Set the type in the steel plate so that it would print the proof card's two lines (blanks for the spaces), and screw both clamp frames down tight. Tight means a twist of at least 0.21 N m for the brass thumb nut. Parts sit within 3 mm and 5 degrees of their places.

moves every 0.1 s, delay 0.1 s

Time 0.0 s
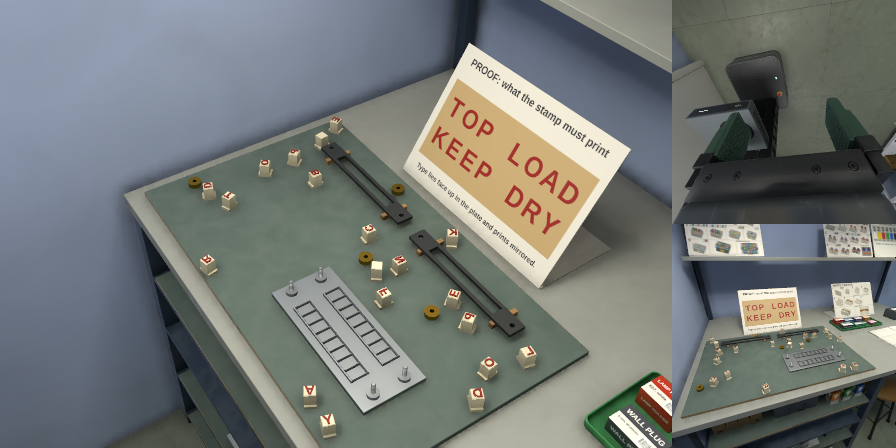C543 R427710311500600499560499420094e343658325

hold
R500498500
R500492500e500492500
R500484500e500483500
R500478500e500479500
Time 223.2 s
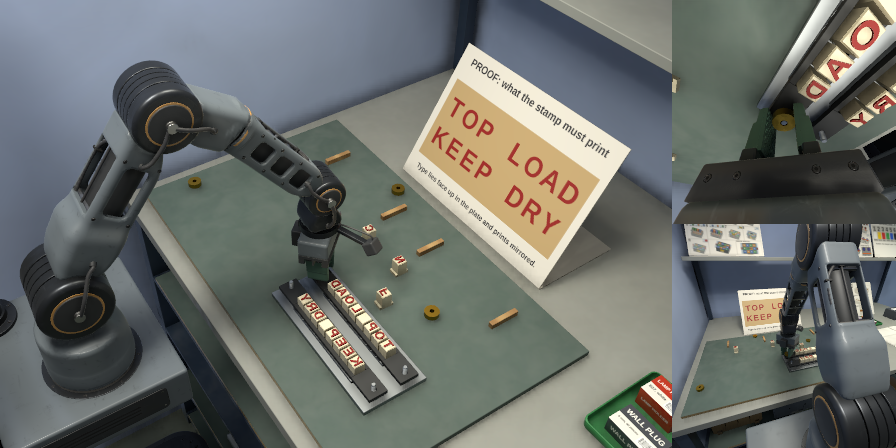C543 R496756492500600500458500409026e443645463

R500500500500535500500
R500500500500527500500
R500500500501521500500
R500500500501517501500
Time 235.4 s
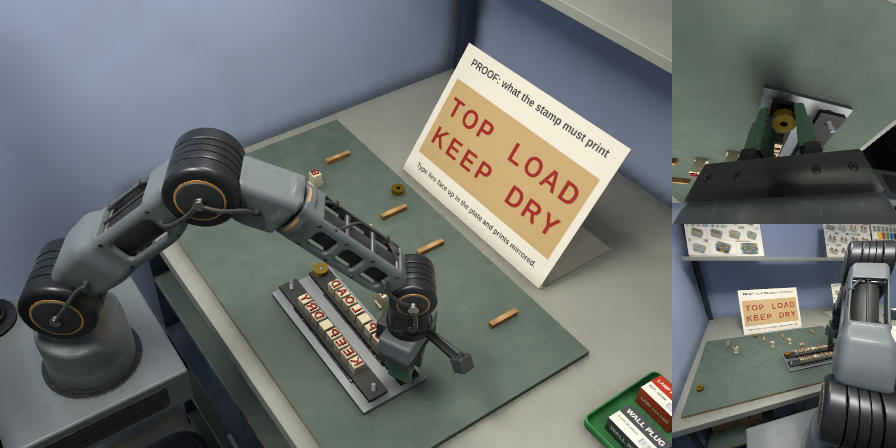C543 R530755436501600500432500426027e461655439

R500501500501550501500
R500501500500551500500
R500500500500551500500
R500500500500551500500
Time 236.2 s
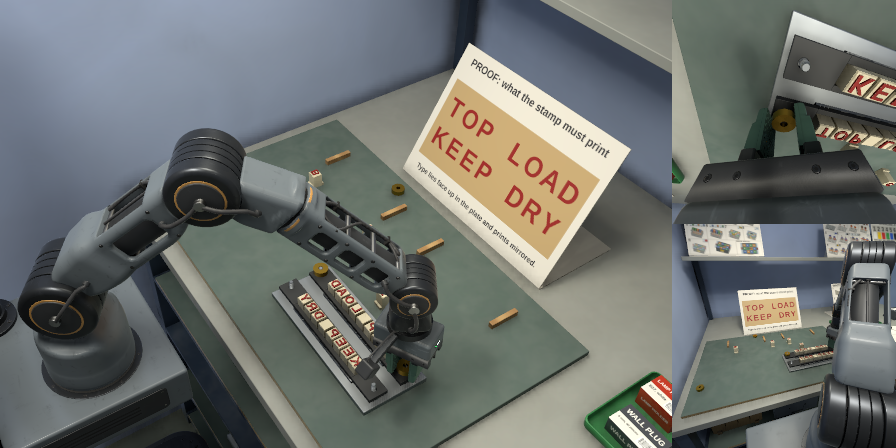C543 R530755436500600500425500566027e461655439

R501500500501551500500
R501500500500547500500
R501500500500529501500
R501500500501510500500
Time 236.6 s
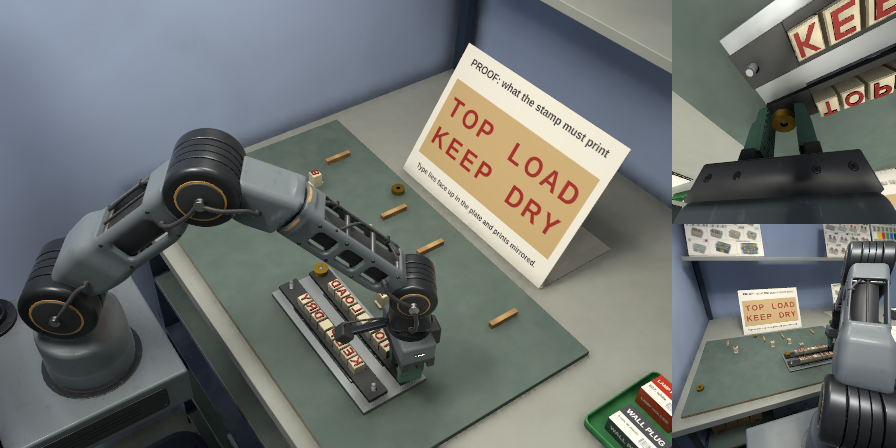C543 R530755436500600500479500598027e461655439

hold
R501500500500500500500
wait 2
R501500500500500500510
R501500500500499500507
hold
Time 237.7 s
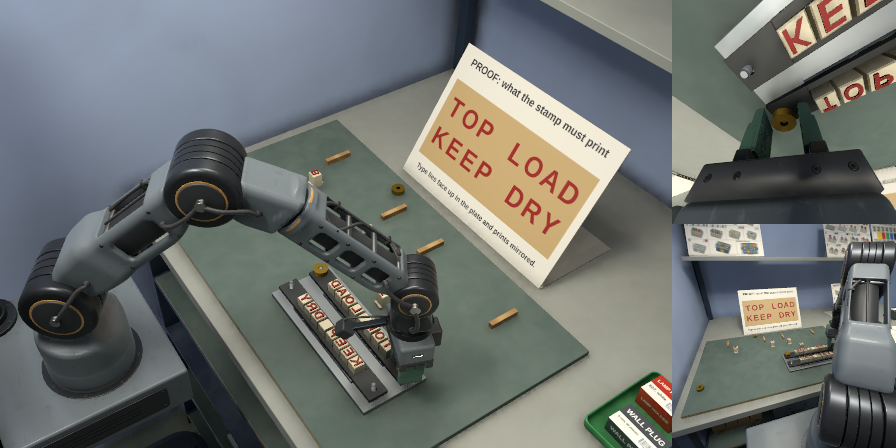C543 R531755436500600500481500598034e461655439

R499500500500477500500
R500500500500457500500
R500500500500448499500
R500500500500446499500
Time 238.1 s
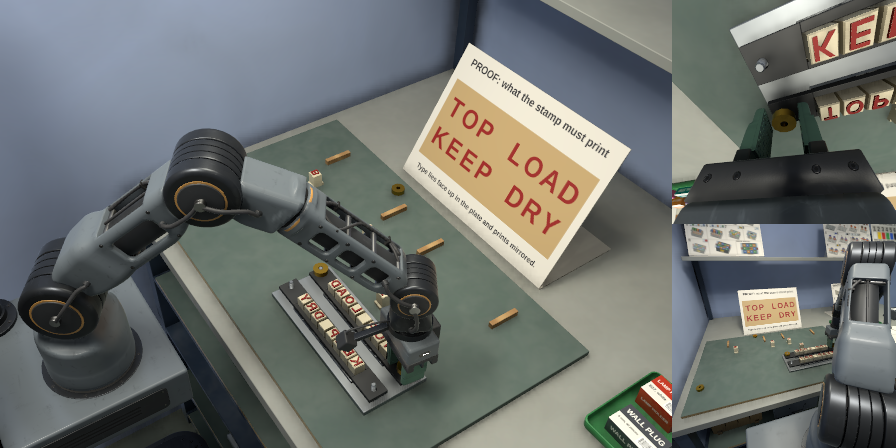C543 R531755436500600500441500580034e461655439

R500500500500446500500
R500500500500446500500
R500500500500447500500
R500500500500447499500
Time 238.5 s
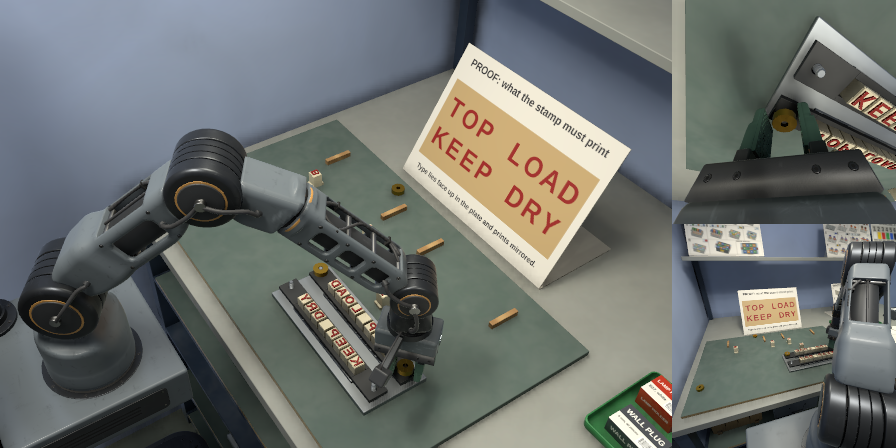C543 R530755436500600500401500511034e461655439

R500500500500446499500
R500500499500446500500
R500500500499447500500
R500500500500447499500
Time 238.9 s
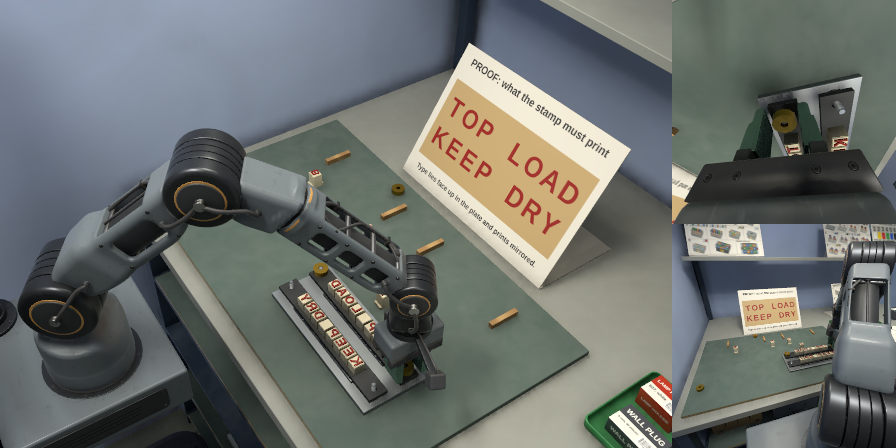C543 R530755436500600500424500435034e461655439

R500500500500446499500
R500500500500446500500
R500500500499447500500
R500500500499447499500
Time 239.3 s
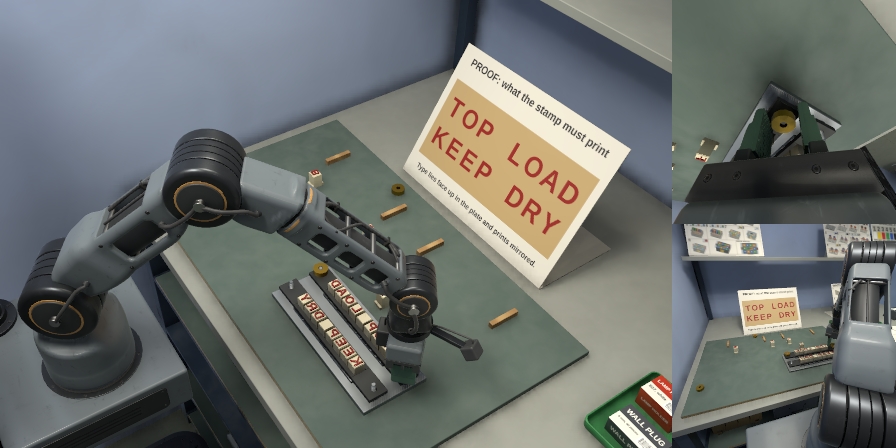C543 R531755436500600500496500400034e461655439

R500500500500446500500
R500500500500446500500
R500500500500447499500
R500499500500446499500
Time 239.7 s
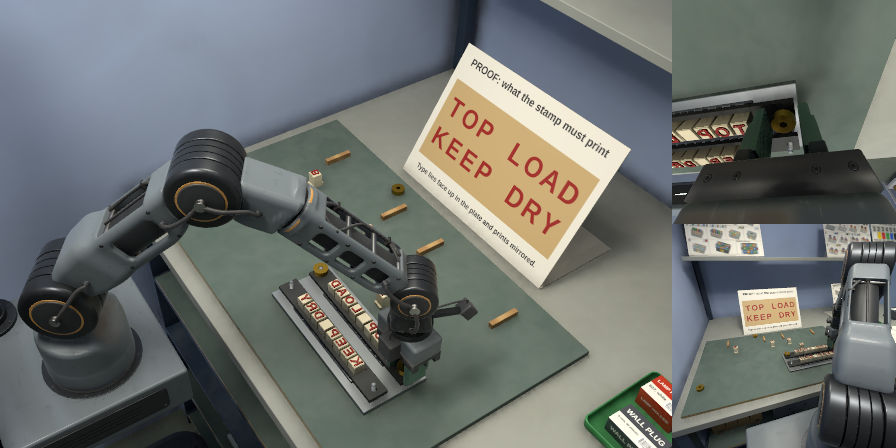C543 R531755436500600500571500429034e461655439

R500500500500446500500
R500500500499447500500
R500500500499447499500
R500500500500446499500
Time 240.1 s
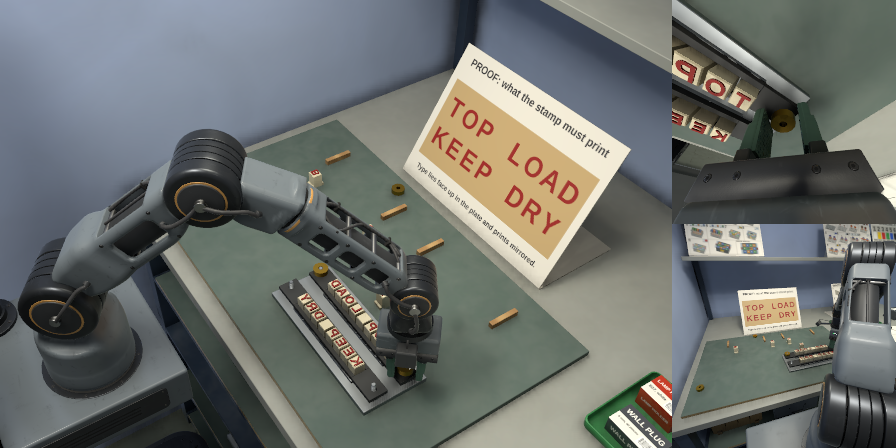C543 R531755436500600500600500504034e461655439

R500500500500446500500
R500500500500446500500
R500500500500446500500
R500500500500450499480
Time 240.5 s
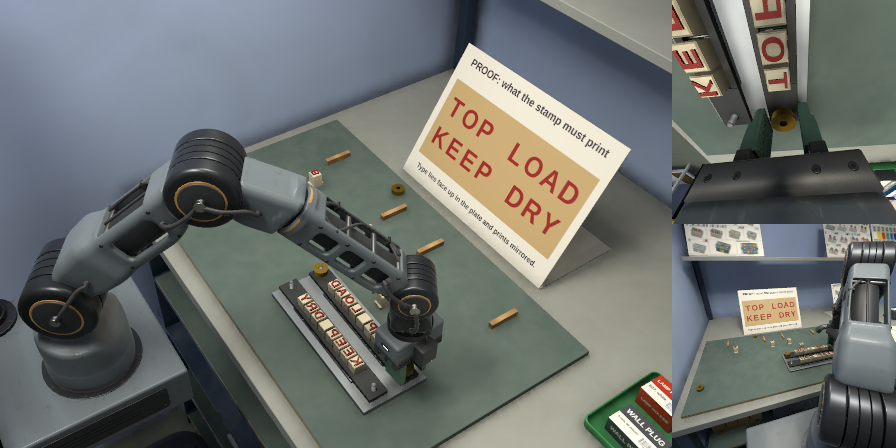C543 R531755436500600500565500576034e461655439

R500500500500470499500
R500500500500490500500
R500500500
hold
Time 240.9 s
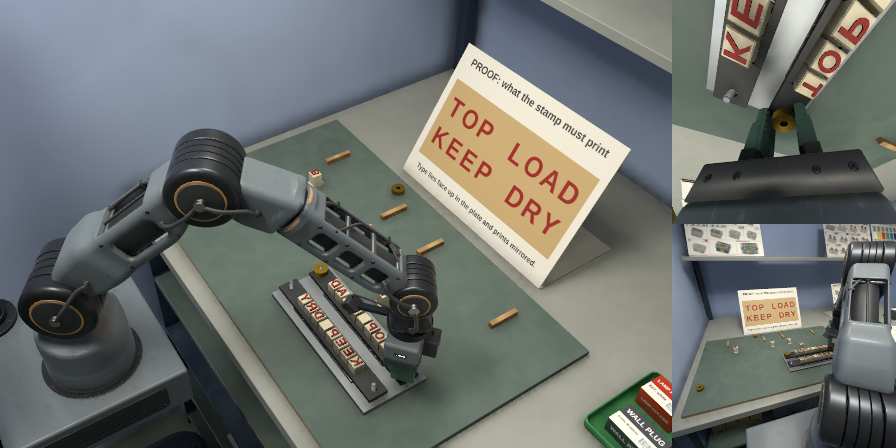C543 R531755436500600500532500595027e461655439

hold
R500500500500504500500
R500500500500523500500
R500500500500543500500
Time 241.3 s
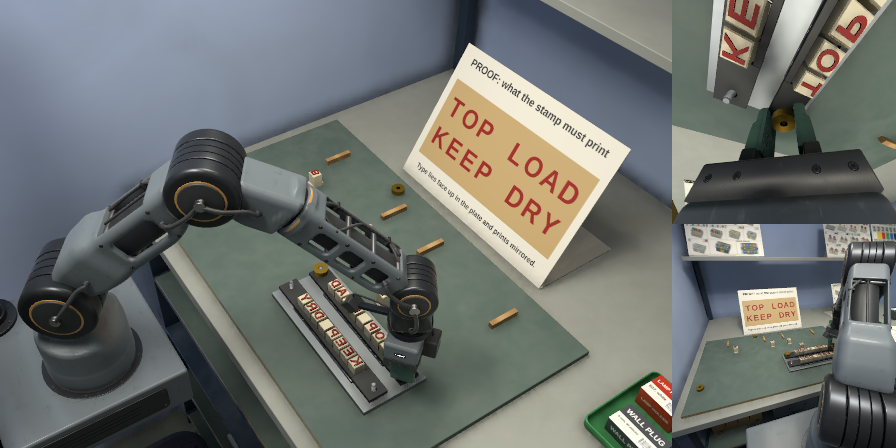C543 R531755436500600500546500589026e461655439

R500500500500552500500
R500500500500554501500
R500500500500553501500
R500500500500553500500
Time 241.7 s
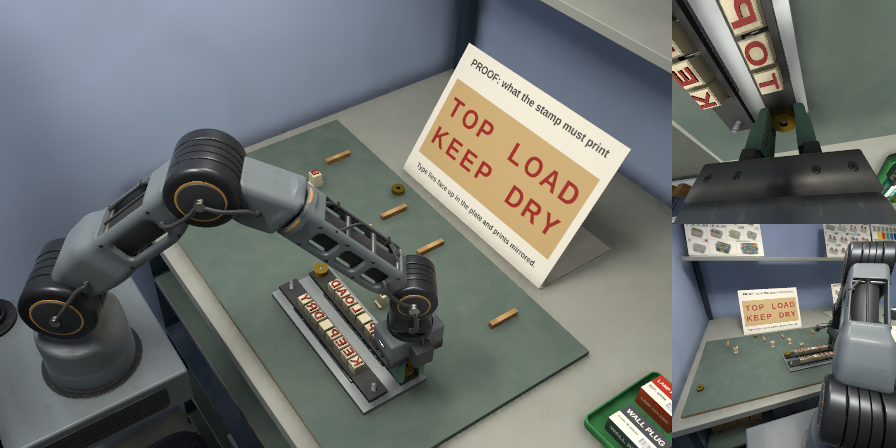C543 R530755436500600500596500528026e461655439

R500500500500554500500
R500500500501554501500
R500500500501554501500
R501500500500554501500
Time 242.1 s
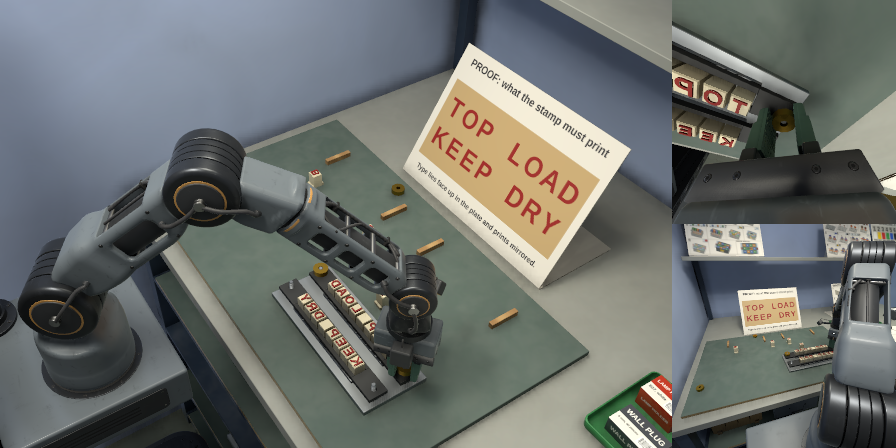C543 R530755436500600500586500448026e461655439

R501499500500553501500
R501499500501554500500
R501499500501554500500
R501499500501554500500
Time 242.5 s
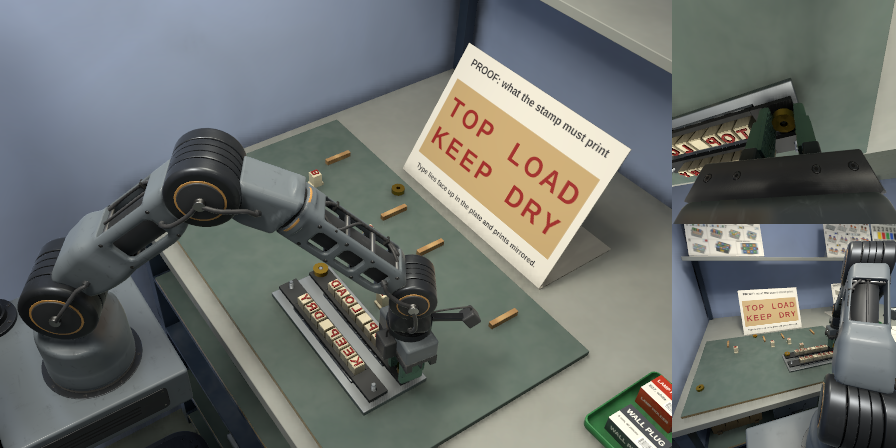C543 R530755436500600500521500402026e461655439

R501499500501554500500
R501499500501554501500
R501499500501554500500
R501499500501553500500
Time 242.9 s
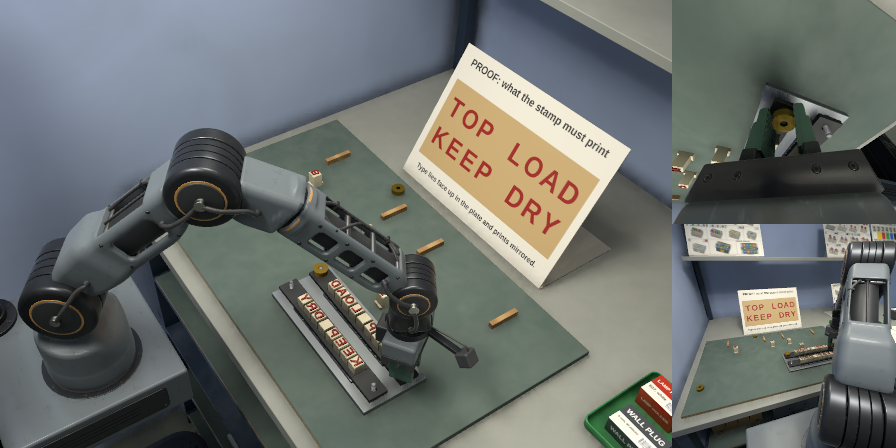C543 R530755436500600500442500419026e461655439

R501499499501553500500
R501499499500554500500
R501499499500554500500
R501499499501554500500
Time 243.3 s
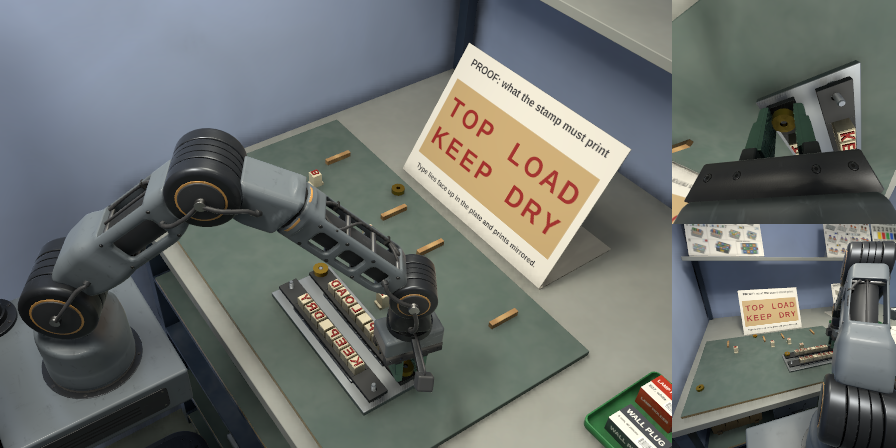C543 R530756436500600500401500487026e461655439

R501499499501554500500
R500499499500554500500
R500499499500554501500
R500499499501553501500
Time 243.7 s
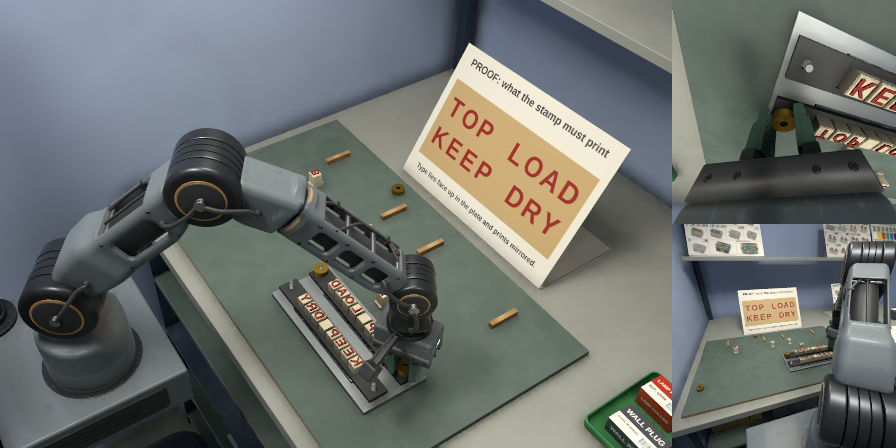C543 R530756436500600500423500564026e461655439

R500499499500554500500
R500499499500550501500
R500499500500531501500
R500499500500511500500
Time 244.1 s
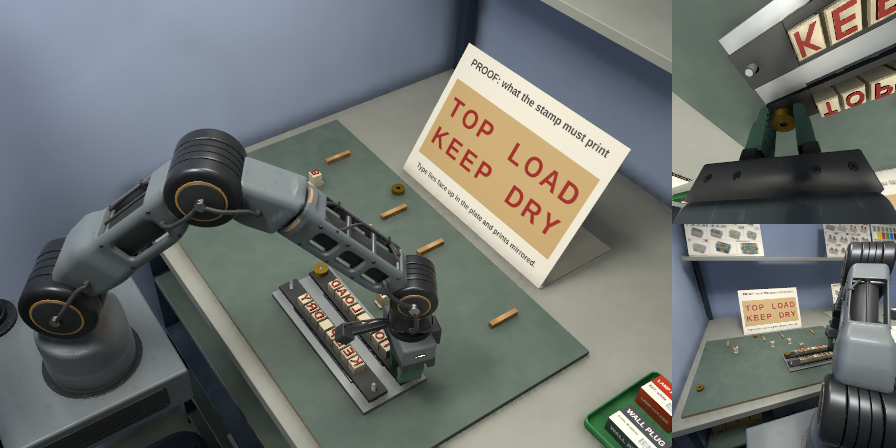C543 R530756436500600500480500598026e461655439

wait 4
R500498500
hold
hold
R500498500500499500510
R500498500500500500509
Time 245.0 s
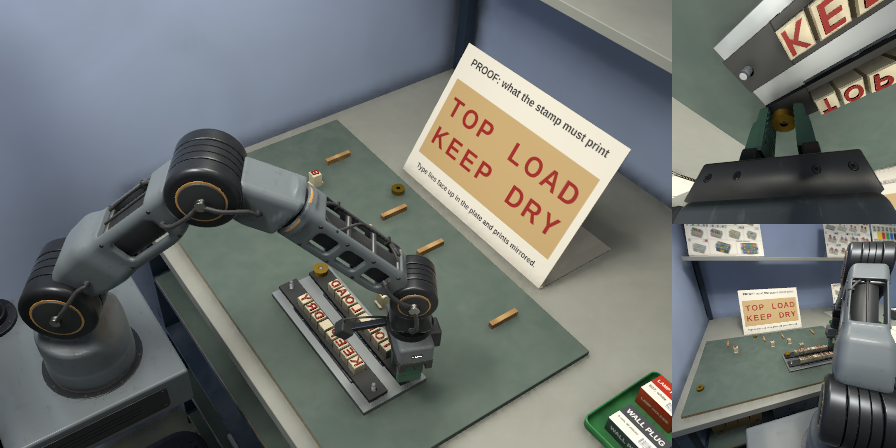C543 R531756436500600500481500598026e461655439

hold
hold
hold
hold
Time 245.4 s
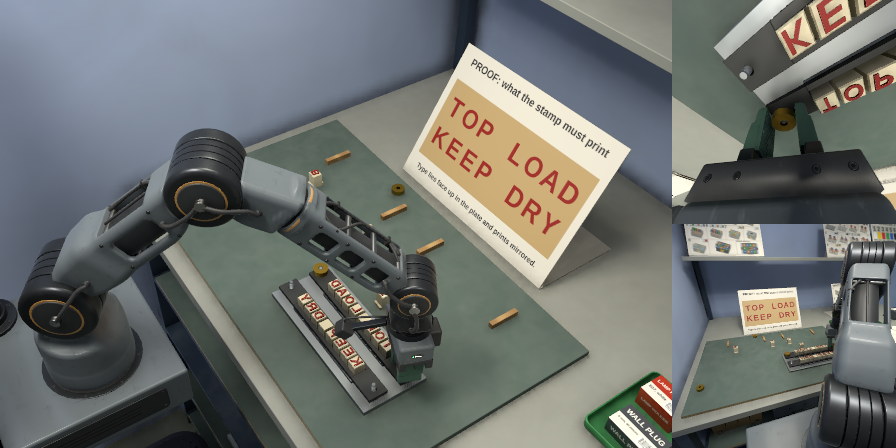C543 R531755436500600500481500598035e461655439

R500500500500488500500
R499501500500467500500
R499501500500453500500
R500501500500450500500
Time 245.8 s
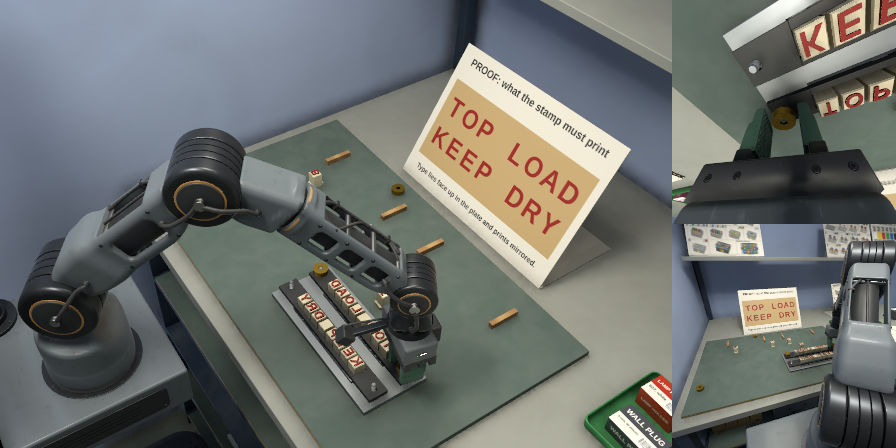C543 R530755436500600500450500587035e461655439

R500500500500449500500
R500500500500448499500
R500500500500449499500
R500500499500449500500
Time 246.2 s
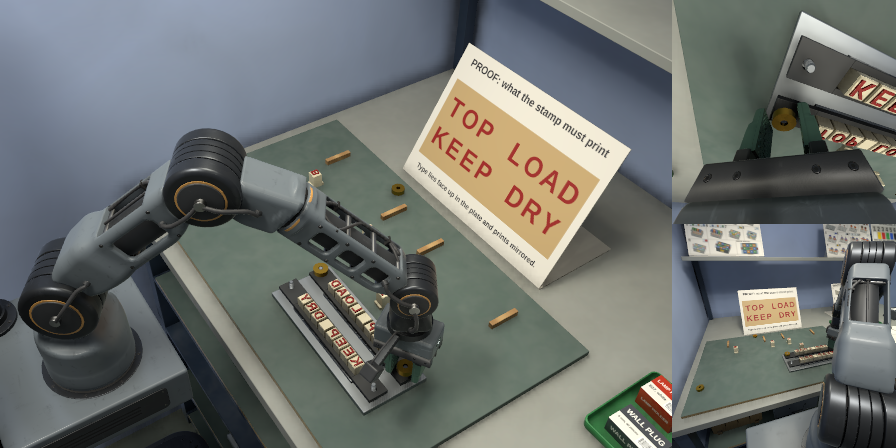C543 R530755436501600500403500526035e461655439

R500500500500449500500
R500500500500449499500
R500500500499449499500
R500500500499449500500
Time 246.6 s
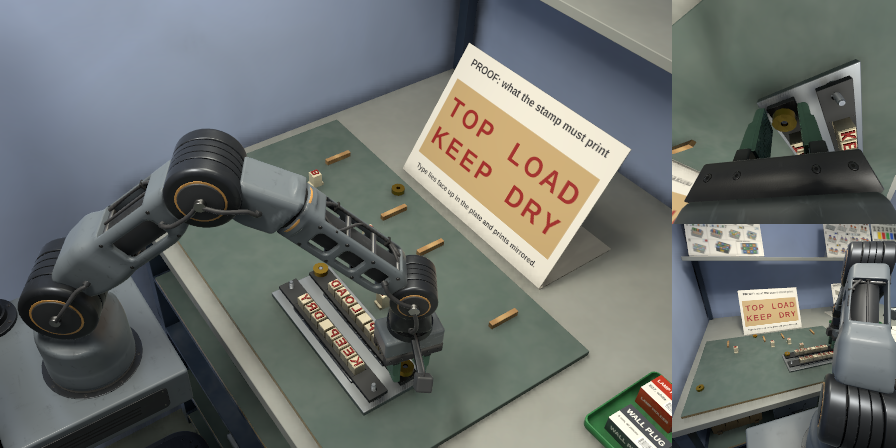C543 R530755436501600500413501451035e461655439

R500500500500449500500
R500500500500449500500
R500500500500449500500
R500500500500448500500
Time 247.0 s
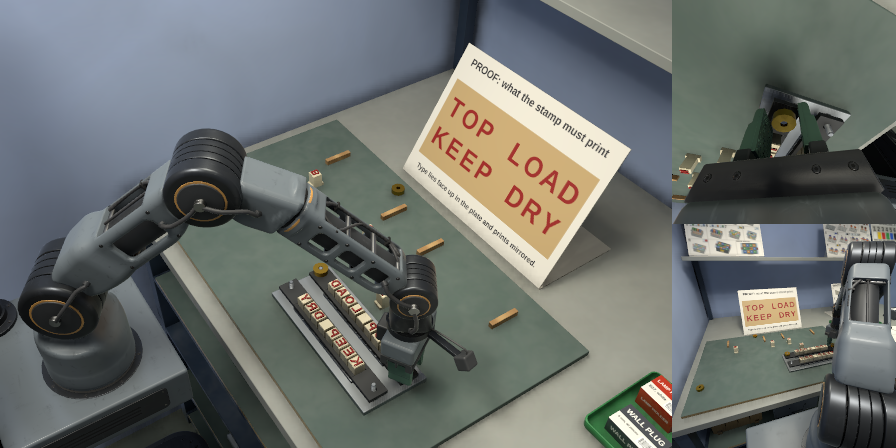C543 R530755436500600500473500404035e461655439

R500500500500448499500
R500500500500449499500
R500500500500449500500
R500500500499449500500
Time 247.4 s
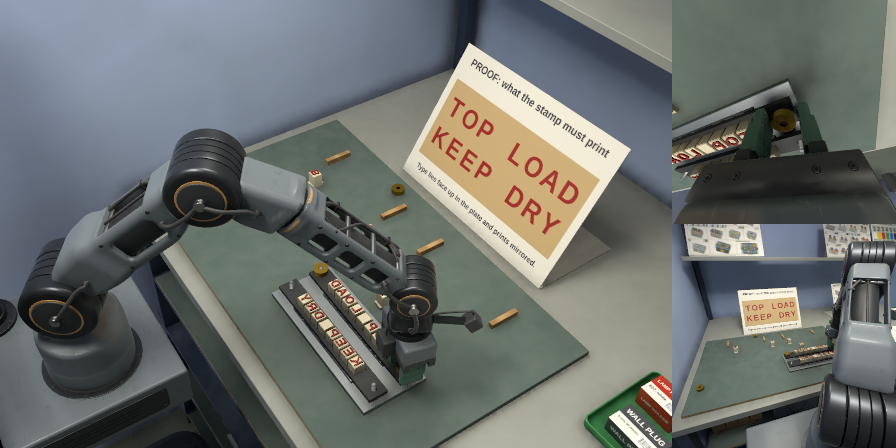C543 R530755436500600500550500413035e461655439

R500500500499449499500
R500499500500449499500
R500500500500449500500
R500500500500449500500
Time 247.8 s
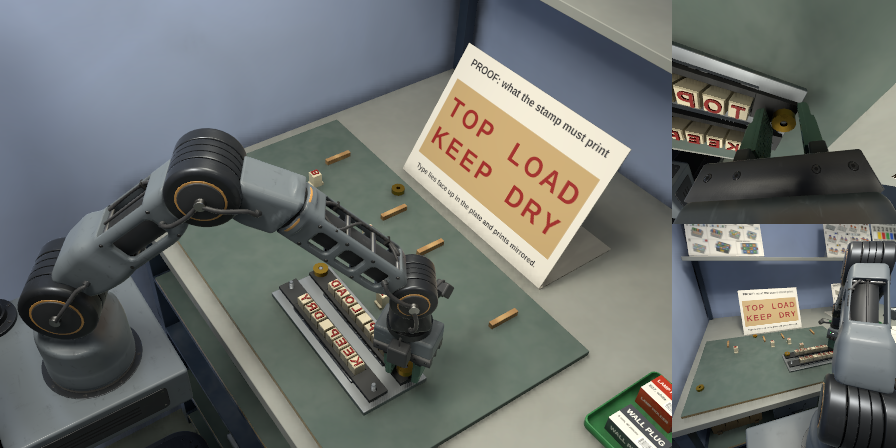C543 R530755436500600500596500473035e461655439

R500500500500449500500
R500500500500449499500
R500500500500449499500
R500500500500448499500
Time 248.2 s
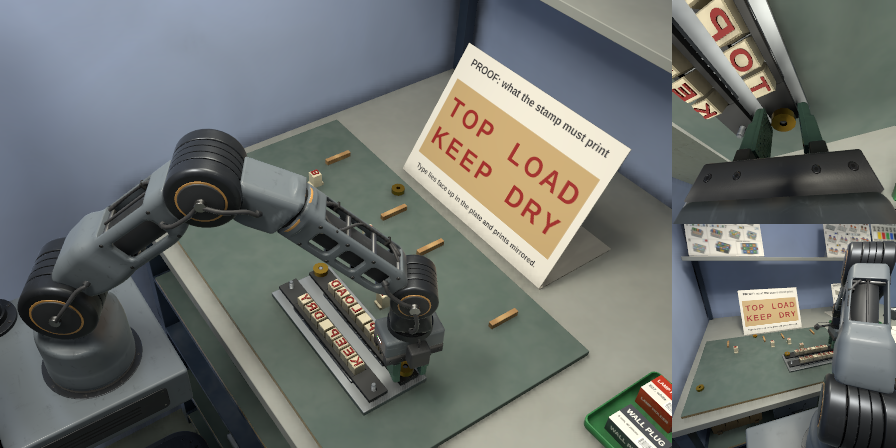C543 R530755436500600500587500549035e461655439

R500500500500460500480
R500500500500482500500
R500500500500496500500
hold
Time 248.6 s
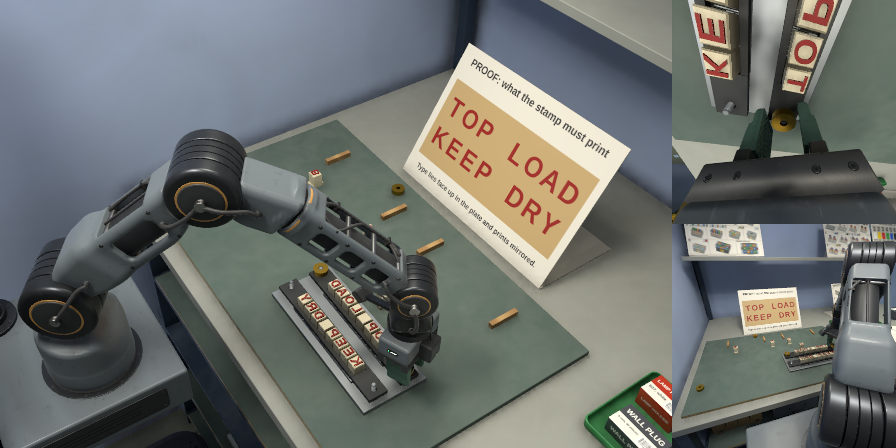C543 R531755436500600500556500583035e461655438

hold
hold
R500500500500512500500
R500500500500533500500
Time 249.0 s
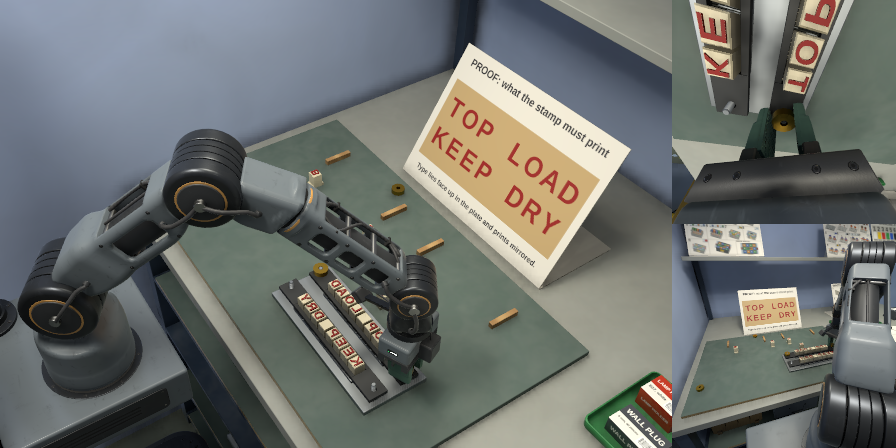C543 R530755436500600500558500581026e461655438

R500500500500546500500
R500500500500550501500
R500500500500551501500
R500500500500552501500
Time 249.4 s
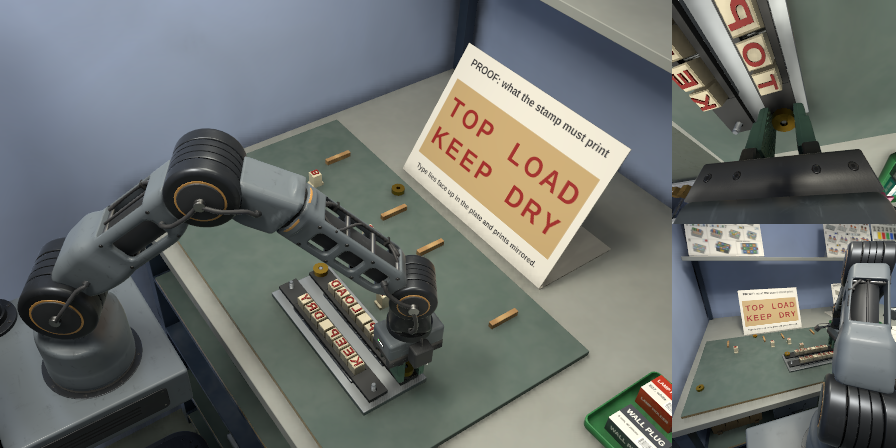C543 R530755436500600500597500526026e461655439

R500500500500551501500
R500499500500551501500
R500499500501551501500
R501499500501552501500
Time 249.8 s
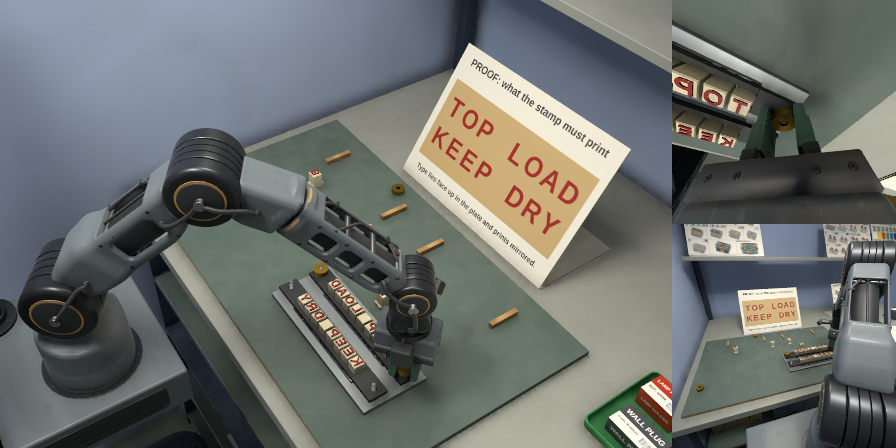C543 R530755436500600500587499450026e461655439

R501499500500552501500
R501499500500551500500
R501499500501551500500
R501499500501551500500
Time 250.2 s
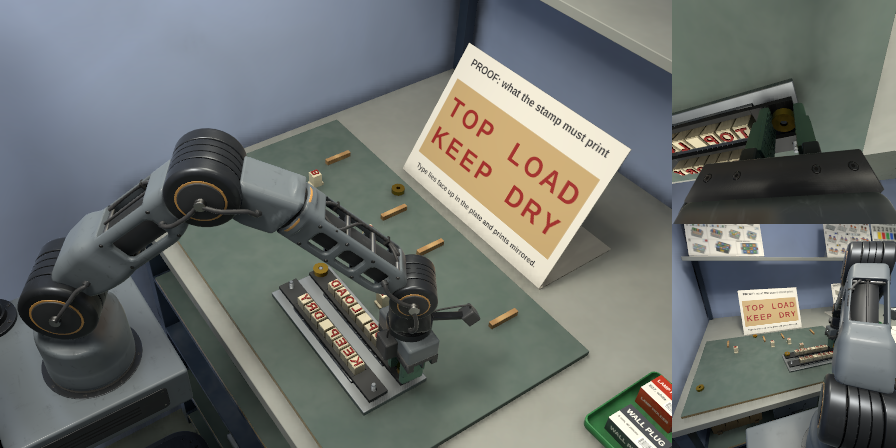C543 R530755436500600500526500403026e461655439

R501499500501551500500
R501499500501552500500
R501499500501552500500
R501499500501551500500
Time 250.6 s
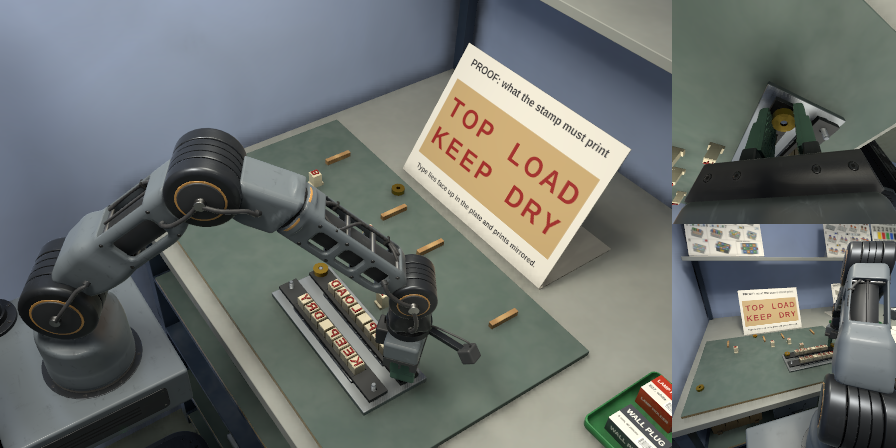C543 R530756436500600499450500414026e461655439

R501499500501551500500
R501499500501551500500
R501499500501552500500
R501499500501552500500
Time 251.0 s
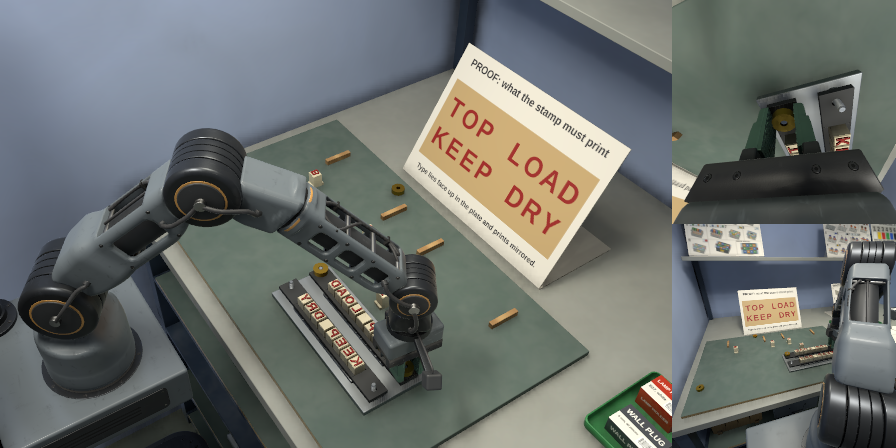C543 R530756436500600500403500474026e461655439

R500499500501551500500
R500499499501551500500
R500499499500551501500
R500499500500551501500
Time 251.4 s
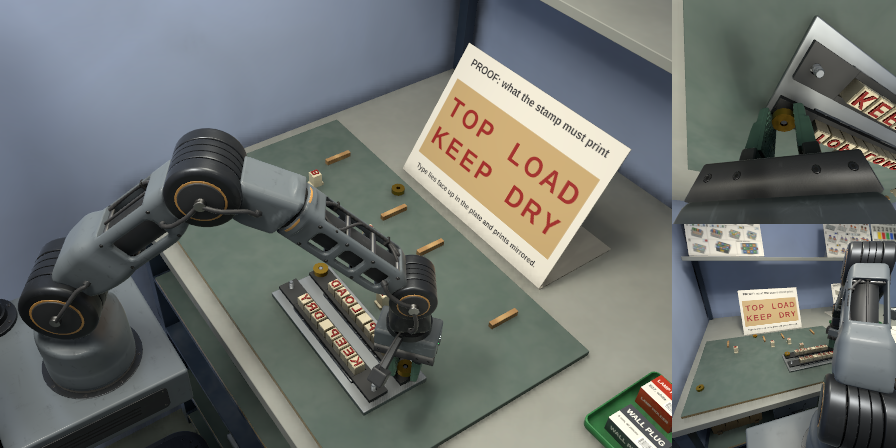C543 R530756436501600500414500550026e461655439

R500499500500551500500
R500499500501552500500
R500499500501540500500
R500499500501518500500
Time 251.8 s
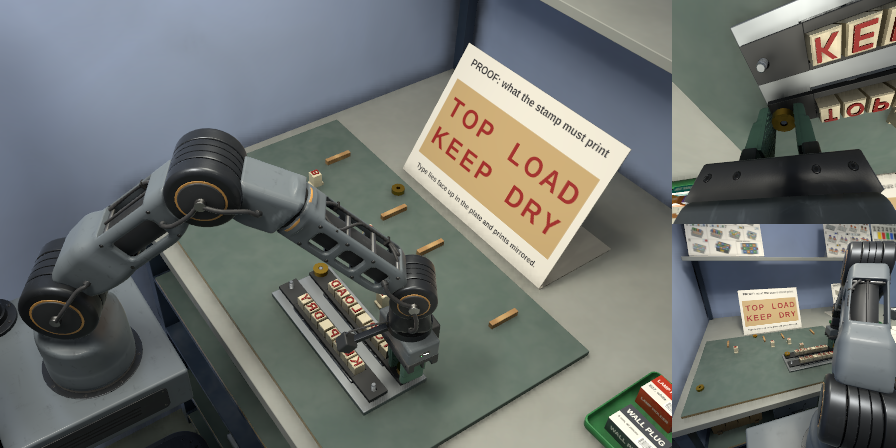C543 R530756436501600500472500596026e461655439

hold
hold
R500499500500500500510
R500499500500500500509
hold
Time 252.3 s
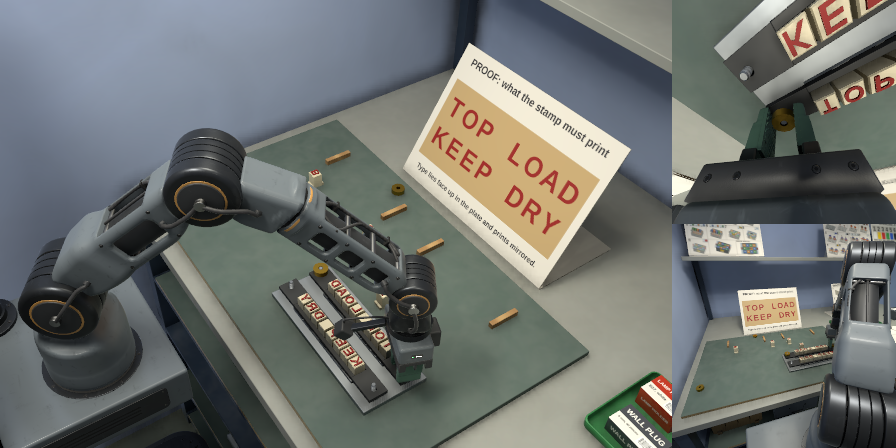C543 R530756436501600500481501598026e461655439

hold
R500500500500497501500
R500500500500479500500
R500501500500459500500
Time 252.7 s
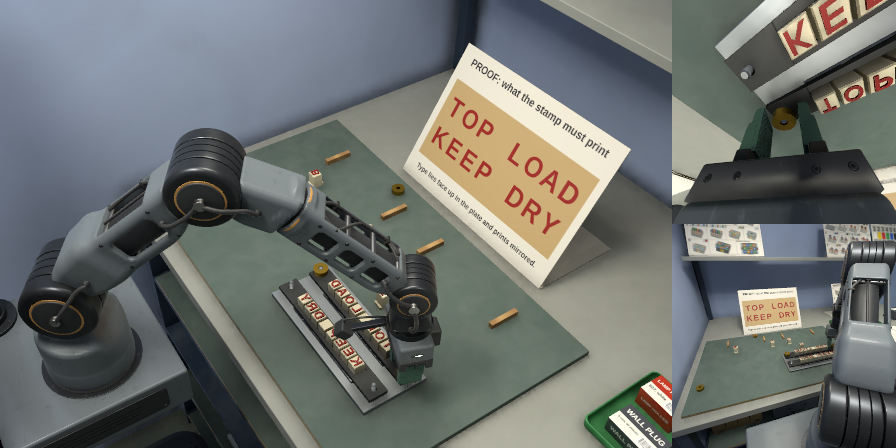C543 R531755436500600500474500597035e461655439

R500500500500450500500
R500500500500448500500
R500500500500449499500
R500501500500449499500
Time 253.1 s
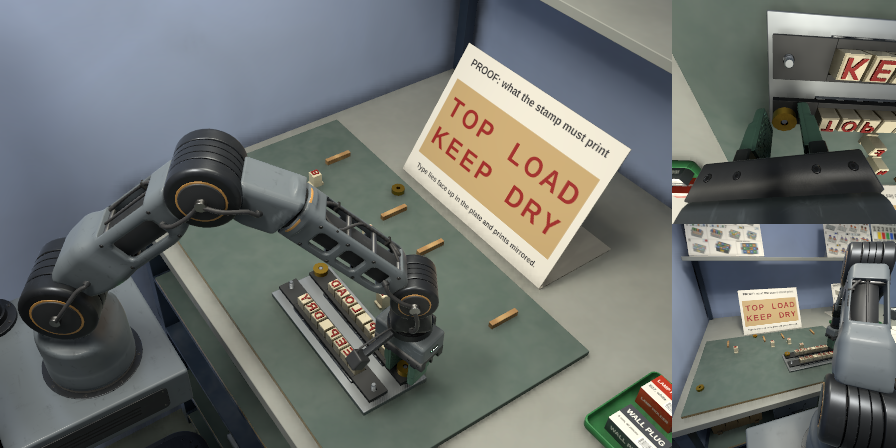C543 R531755436500600500415500553035e461655439

R500501500500449500500
R500500500500449500500
R500499500500449500500
R499500500500449499500
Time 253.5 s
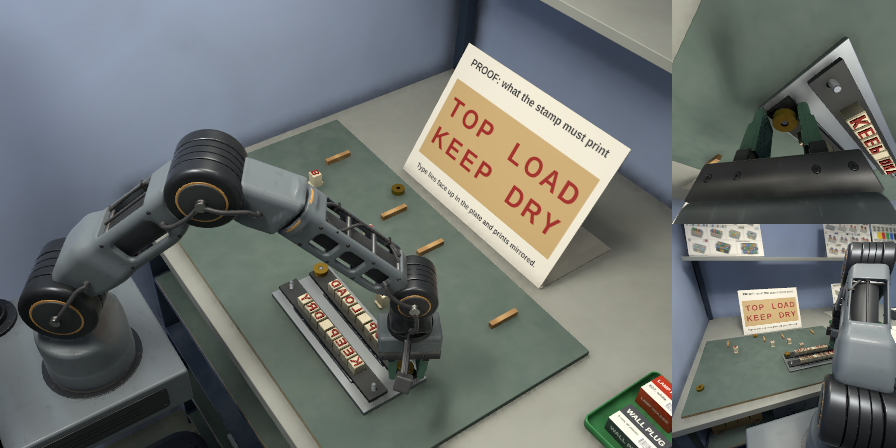C543 R531756436500600500402500478035e461655439

R500500500500449499500
R500500500499449500500
R500500500499449500500
R500500500500448500500
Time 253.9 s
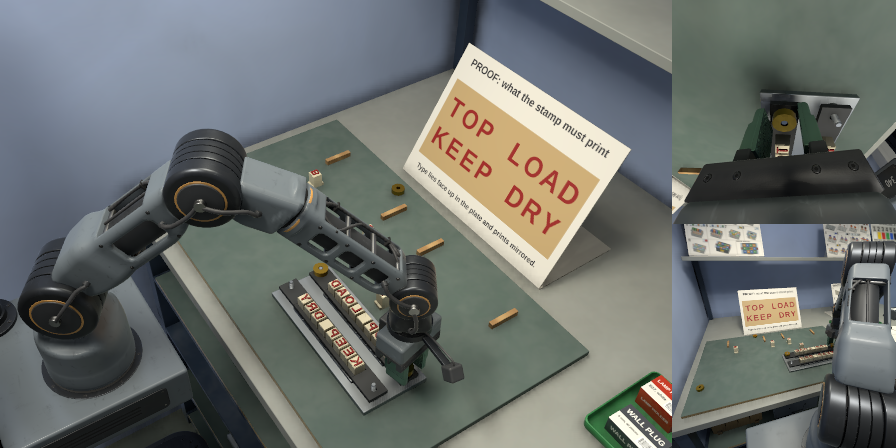C543 R530756436500600500447500415035e461655439

R500500500500449499500
R500500500500449499500
R500500500500449500500
R500500500500449500500
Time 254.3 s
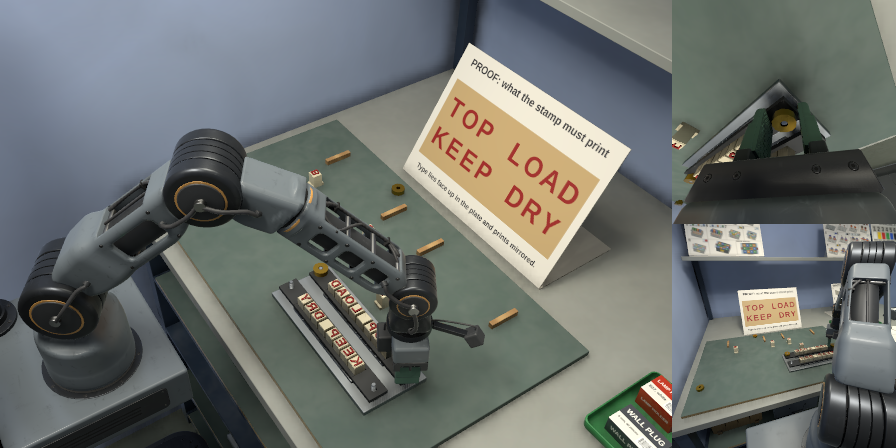C543 R530756436500600500522500403035e461655439

R500500500500449500500
R500500500499449499500
R500500500499449499500
R500500500500449500500
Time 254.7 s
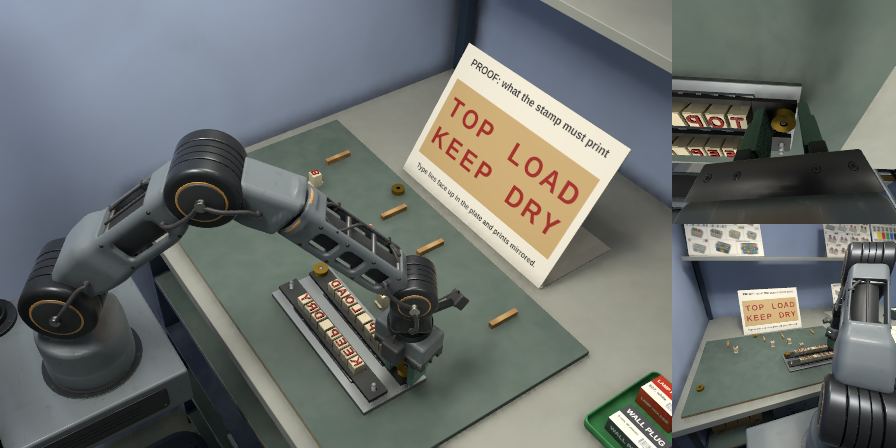C543 R530756436500600500585500447035e461655439

R500500500500449500500
R500500500500449499500
R500499500500449499500
R500500500500449500500
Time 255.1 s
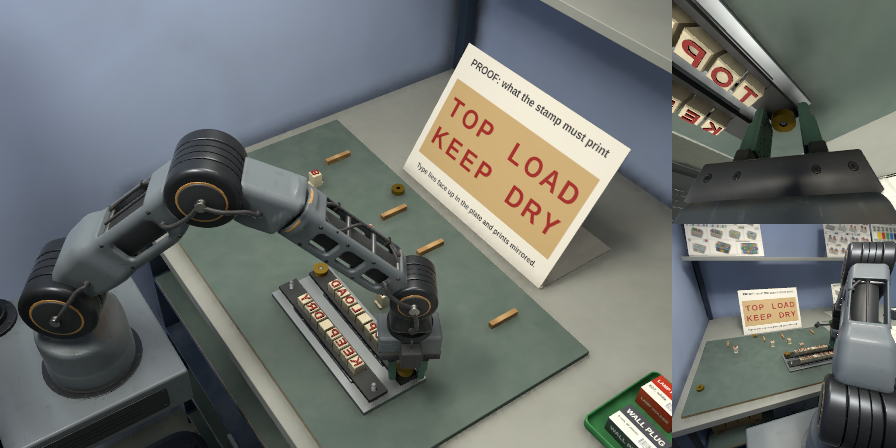C543 R530756436501600500598499522035e461655439

R500500500500448500500
R500500500500452499480
R500500500500471499500
R500500500499490500500
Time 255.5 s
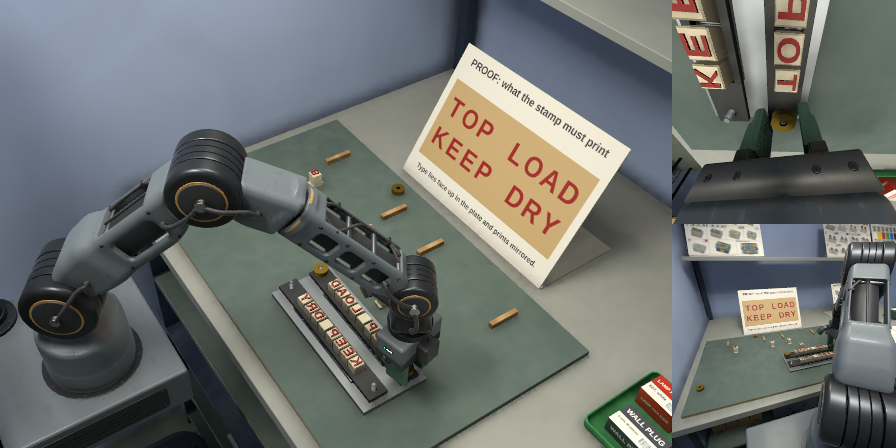C543 R530756436500600500559499581035e461655439

hold
hold
R500500500
R500500500501504500500
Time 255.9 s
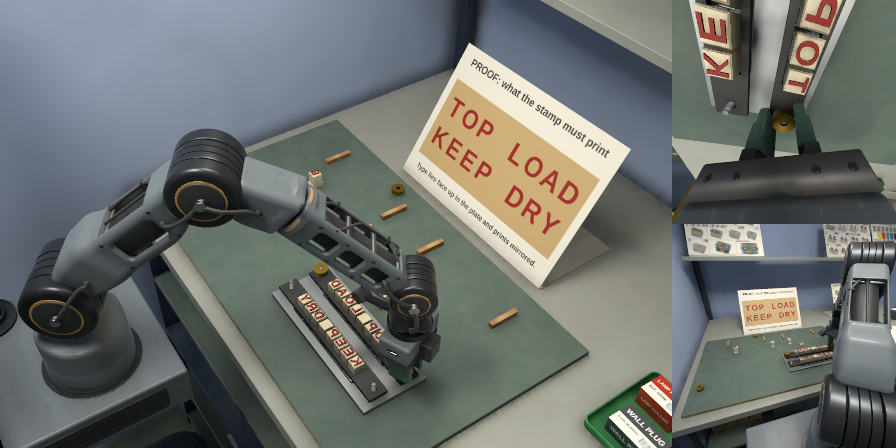C543 R530756436500600499556500583026e461655439

R500500500501522500500
R500500500500541500500
R500500500500550500500
R500500500500551500500
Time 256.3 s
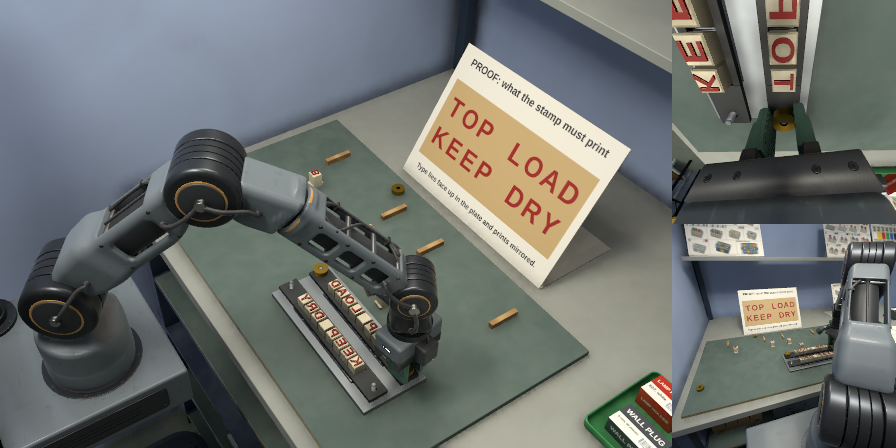C543 R530756436500600500585500553026e461655439

R500500500501551500500
R500500500501551500500
R500500500501551501500
R500500500501551501500
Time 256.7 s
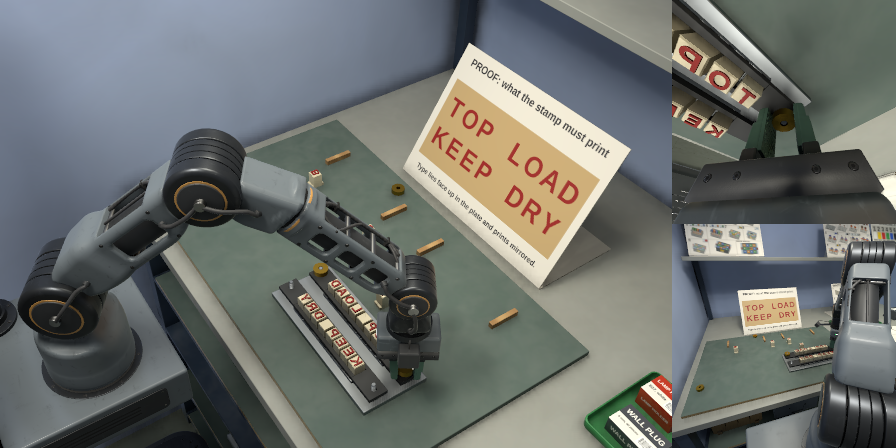C543 R530756436501600500597499478026e461655439

R500500500500552501500
R501499500500552501500
R501499500501551501500
R501499500501551500500
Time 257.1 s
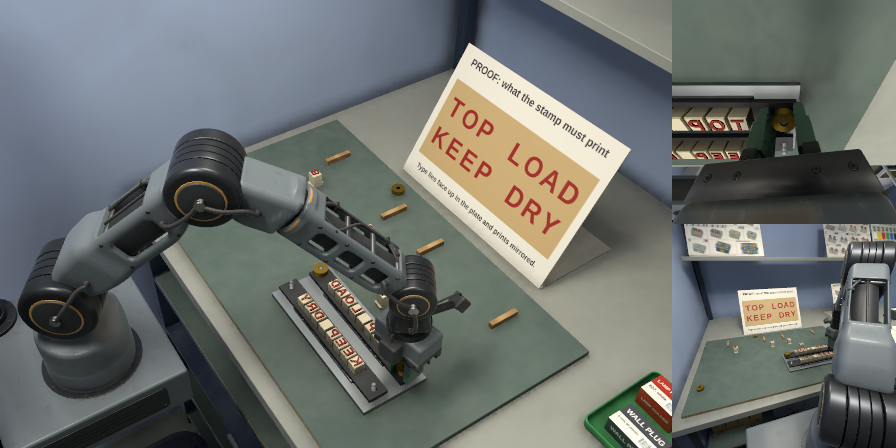C543 R530756436500600500553500415026e461655439

R501499500501551500500
R501499500501552500500
R501499500501552500500
R501499500501551500500
